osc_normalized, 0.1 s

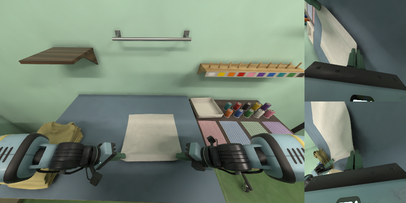R 355 -123 40, 25 60 -76, -29 -70 -65, 2. L 353 136 40, 24 -59 -77, -31 70 -64, 2. Base. Head 0 43. Camera 189 0 535, 73 0 -68, 0 -100 0

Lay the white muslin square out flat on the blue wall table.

[-0.025, 0.001, -0.012, 0.000, 0.000, 0.000, 1.00, -0.024, 0.000, -0.011, 0.000, 0.000, 0.000, 0.98, 0.000, 0.000, 0.000, 0.000, 0.000]
